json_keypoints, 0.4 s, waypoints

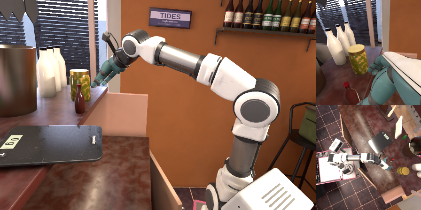R 802 -128 125, 61 21 -77, 33 -94 0, 80, tips 15 0 124, 21 94 126, 4 94 125, -12 95 122. Camera 429 518 291, 19 -93 -32, -97 -22 7
{"arm": {"points": [728.9, -154.0, 216.9, 785.1, -81.3, 125.0, 818.1, -175.3, 124.8], "thumb": [14.8, -0.3, 124.2], "index": [21.1, 94.3, 125.7], "middle": [4.0, 94.4, 125.4], "ring": [-12.5, 95.2, 121.8]}}

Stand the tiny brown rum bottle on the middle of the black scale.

{"arm": {"points": [732.9, -152.0, 213.5, 788.9, -78.9, 121.7, 822.2, -173.4, 121.4], "thumb": [14.9, -0.7, 124.2], "index": [21.0, 94.5, 125.7], "middle": [4.0, 94.8, 125.4], "ring": [-12.5, 95.0, 121.8]}}
